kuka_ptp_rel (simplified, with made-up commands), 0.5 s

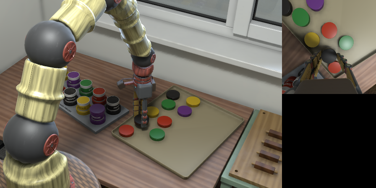R joints -17 28 38 82 0 31 47, 588 171 49, 0 0 -100, -50 -87 1, 57. Torso joints 282. Base. Camera -318 -705 1117, 57 56 -60, 71 -70 2

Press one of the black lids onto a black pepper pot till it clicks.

PTP_REL {A1 -6.16, A2 -2.72, A3 -2.38, A4 0.18, A5 0.73, A6 5.04, A7 -8.86}
GRIP(51.2)
